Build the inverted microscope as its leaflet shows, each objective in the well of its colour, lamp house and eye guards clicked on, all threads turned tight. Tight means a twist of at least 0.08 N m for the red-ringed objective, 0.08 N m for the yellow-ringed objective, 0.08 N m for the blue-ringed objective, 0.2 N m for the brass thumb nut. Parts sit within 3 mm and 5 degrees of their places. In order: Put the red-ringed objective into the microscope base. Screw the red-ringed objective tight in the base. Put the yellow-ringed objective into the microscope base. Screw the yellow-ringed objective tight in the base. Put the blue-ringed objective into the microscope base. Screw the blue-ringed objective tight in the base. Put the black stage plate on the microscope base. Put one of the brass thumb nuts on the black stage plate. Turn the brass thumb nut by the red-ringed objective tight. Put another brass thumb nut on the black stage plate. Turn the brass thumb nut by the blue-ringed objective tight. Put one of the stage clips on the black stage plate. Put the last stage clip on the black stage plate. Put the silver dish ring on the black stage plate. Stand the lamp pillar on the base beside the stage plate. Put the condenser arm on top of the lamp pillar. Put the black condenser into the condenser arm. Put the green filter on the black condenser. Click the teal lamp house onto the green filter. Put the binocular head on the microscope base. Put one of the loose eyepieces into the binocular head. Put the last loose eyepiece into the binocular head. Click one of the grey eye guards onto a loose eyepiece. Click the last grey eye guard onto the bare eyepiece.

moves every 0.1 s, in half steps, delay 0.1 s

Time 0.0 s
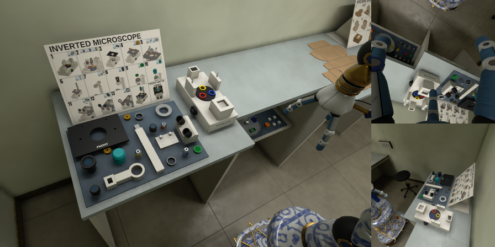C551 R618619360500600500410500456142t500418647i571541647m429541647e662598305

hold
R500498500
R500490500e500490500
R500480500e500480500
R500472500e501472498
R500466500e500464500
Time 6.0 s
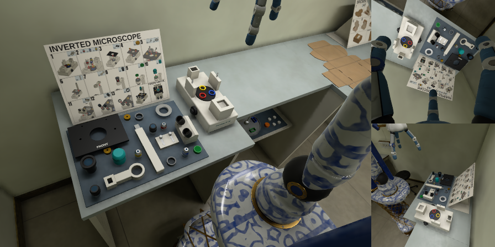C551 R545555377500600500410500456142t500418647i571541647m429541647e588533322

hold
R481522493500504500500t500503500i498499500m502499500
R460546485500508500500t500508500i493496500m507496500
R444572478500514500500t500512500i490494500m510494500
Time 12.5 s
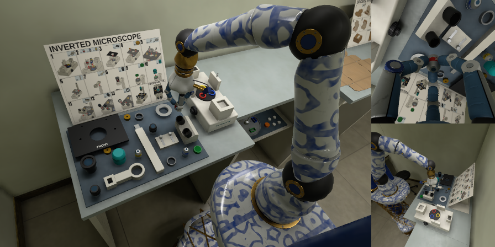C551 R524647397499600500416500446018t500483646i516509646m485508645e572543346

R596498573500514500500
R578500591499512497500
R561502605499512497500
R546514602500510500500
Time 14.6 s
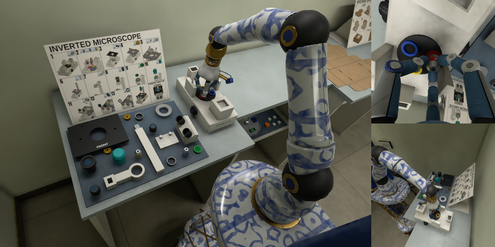C551 R546661430499600501404499474018t500483646i516508646m486508645e574555366

R500502500499606502500
R500502500499602502500
R500502500498564499500
R500502500498522499500
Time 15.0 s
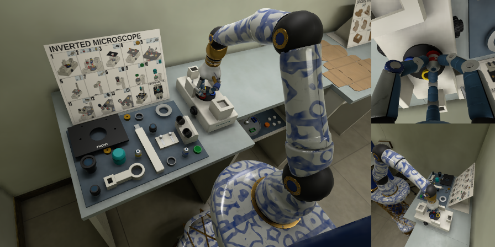C551 R547661430499600501408499539018t500483646i516508646m486508645e570555364

hold
Ri483489490m514490492
Rt500510496i487492493m510492495
Rt500504498i495497498m504497498
Rt500499500i501500500m500501500
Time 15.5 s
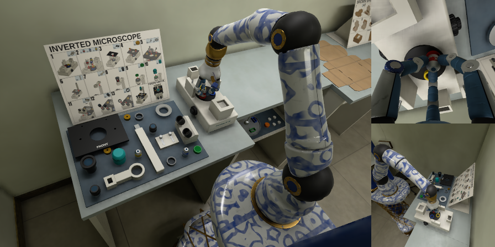C551 R547661430499600501409499540018t500483646i516508646m485508645e570555364

Rt500499500i501500500m499501500
Rt500498500i502501500m499501500
Rt500498500i502501500m498501500
Rt500498500
hold
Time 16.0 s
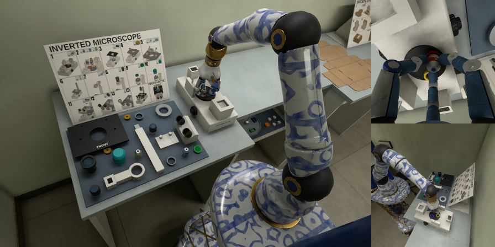C551 R547662430499600500409499540025t500480646i519509646m483510645e570555364

R500496500t500498500i501501500m498501500e494498495
R500480500t500498500
R500466500i501502500m498501501
R501474498m498501501
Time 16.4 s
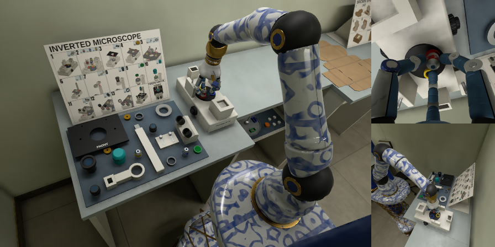C551 R547658430499600501409499541028t500478646i520510646m482511646e570554363

Rt500499500
hold
hold
R502500501502458505500t500502500i498499500m502499500
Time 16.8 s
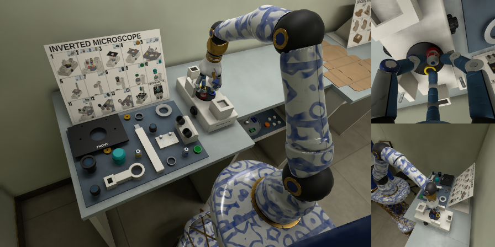C551 R546657429499600500409499541030t500477646i521511646m480511646e570553362

R504500502502414510500t500508500i494497500m504498500
R504498500504398511500t500509500i492496500
R503498499506398510500t500504500i496498500m504498500
R502500501508398511500t500503500i496498500m504498500
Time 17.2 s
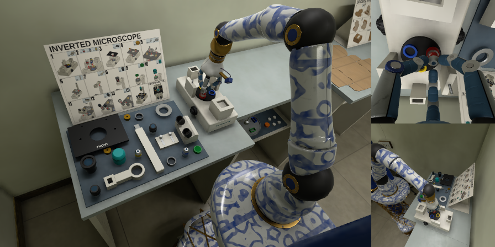C551 R547657429492600500405492470018t500485646i515508646m484509646e578552364

R502500501508398511500m504498500
R504500500510400511500t500508497i490494495m510494495
R504500500514400513500t500501500i499499500m501499500
R503500499516400512500t500508496i490494494m511494494
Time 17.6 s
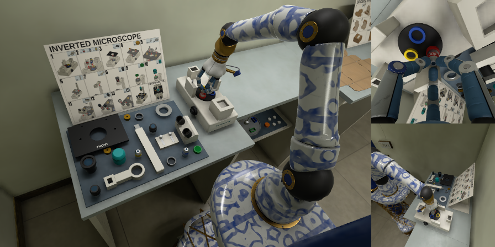C551 R547657429484599499454491412005t500489645i509505644m491505644e588553367

R502498501516406512500t500515491i481489487m519489487
R502498501512442508500t500497502i503502502m497502502
hold
hold
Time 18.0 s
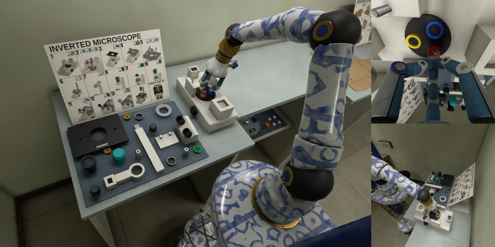C551 R548656430479598499498498400004t500489645i508504644m491505645e593553369

Rt500497501
R500502500
R498506499
R498510499
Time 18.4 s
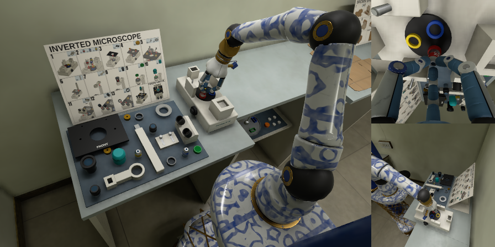C551 R547657430479598499497498400012t500486646i512507646m488507646e593554369

R498512499
R496514498498506499500
R496512498489546499500e479500499
R498510499481588498500m501499500
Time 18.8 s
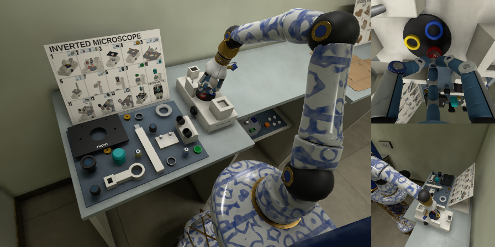C551 R547658429479598498482495402013t500486646i512507646m487508647e591554369

R498510499477604498500t500503499i497498499m505497498
R498510499475608497500t500505498i494497497m507495496
R496510498475610497500
R496510498477610498500m507494496
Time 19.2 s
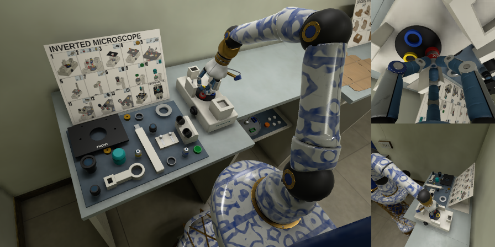C551 R547658429479598499417482447011t500487645i512507646m488509646e585553367

R496510498477608498500t500503499m506494497
R497510501475608497500i493497497
R497510501474608499500m505493497
R498510499476610499500
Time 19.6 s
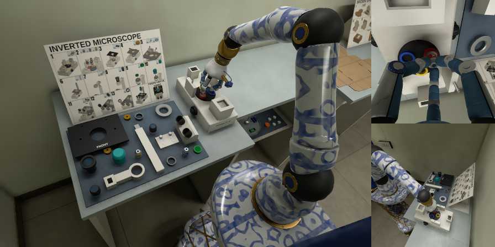C551 R547658429479598498406481528011t500487645i513506646m489509646e580552365

R498510499477610498500m504492497
R498510499475608497500i492498496
R497510501475608497500e464508496
R498510499475610497500e464508496
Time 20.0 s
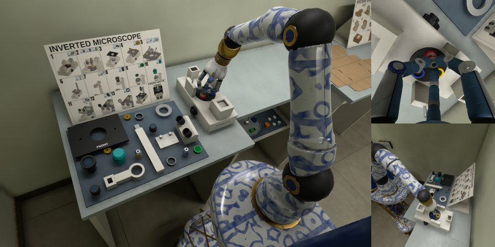C551 R547658429480598499458493591012t500486646i513506646m489509646e573553363

R498510499476610499500e470508497
R498512499476608499500i492500497m503492498
R498510499475608497500
R499510497475610497500
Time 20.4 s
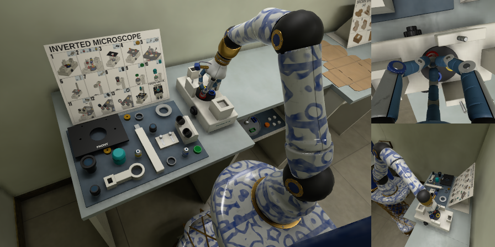C551 R547658430479598498539510592012t500485646i512506645m488507646e567554362

R499512497477610498500t500506498
R499512497477608498500i494500498m505495498
R497512496474608499500i495498498m507498497
R497512496474610499500
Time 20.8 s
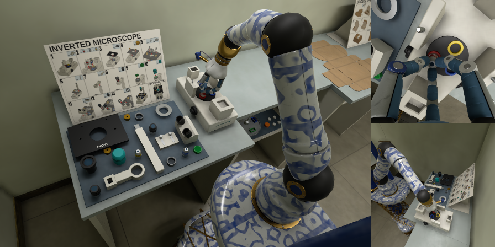C551 R547658430479598499589519541012t500485647i511506644m487505646e563555360

R497512496475610497500
R496510498475608497500
R498510499475608497500e464520496
R498510499477610498500i492497497m505496497e464522496
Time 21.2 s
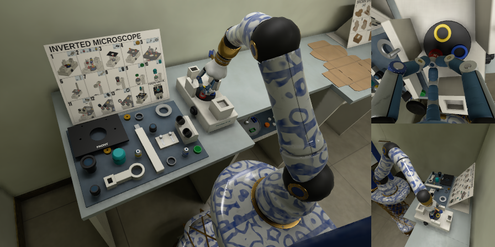C551 R547658429479598499589518458012t500485647i513506645m488507646e558557359

R498510499477610498500e469520496
R498510499477602498500
R498510499485562499500
R498510499494522499500
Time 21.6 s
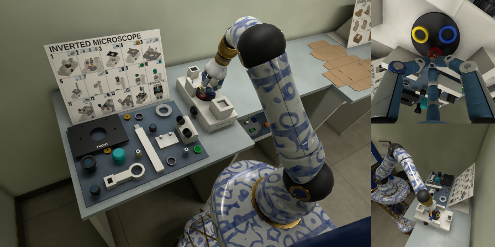C551 R547658429479598499533506406012t500486646i512507645m488507646e551561358

hold
hold
R500500500
R502492501500492500500t500504498m506495497
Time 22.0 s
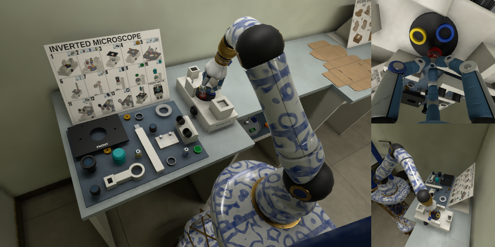C551 R547658429480598499531505405011t500486646i512507645m488507645e551561358

R502492501509454500500
R501496498519412502500
R500500500522396504500t500503499i497498499m505499499
R499500502523394502500
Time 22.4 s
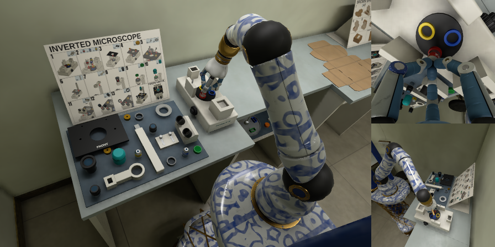C551 R548657429479598498576515437004t500490644i508506644m490503644e555558358

R497502501523392502500m504501499
R500502500523392502500t500495502i505501503m497505502
R499502502523392502500t500495502i506501503m496506503e520494505
R497502501521392501500i507501503m495506503
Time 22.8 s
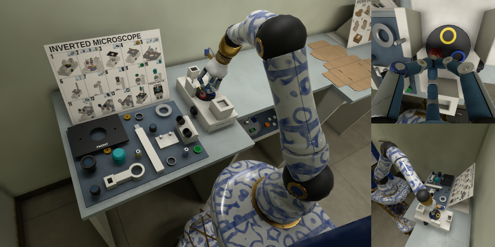C551 R548657429480598499597520516009t500488646i511507646m490506646e561555359

R498500499521392501500i502500501m498502501
R503500499523392502500m500499500
R502500501522392504500
R500500500522394504500i499500499
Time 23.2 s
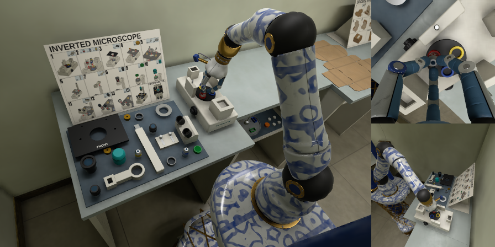C551 R547657429480598498551512585013t500486646i513507647m488508647e567554361

R500500500523394502500
R500500500521392501500
R500498500521392501500
R500500500523392502500
